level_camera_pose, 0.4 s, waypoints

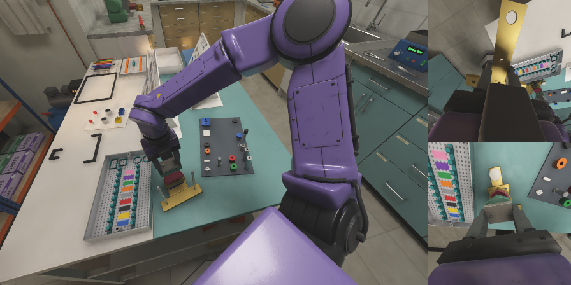R -151 463 314, 0 100 0, 86 0 50, 53. L -547 284 78, 0 100 0, 33 0 94, 34. Base. Head -40 49. Camera 600, 0 75 66, 100 0 0
R462616329500600500586500550053 L363571269500600500533500594034 B500500500 E500500

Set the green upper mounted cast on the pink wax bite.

R462623328500600500586500551046 L363571269500600500532500595026
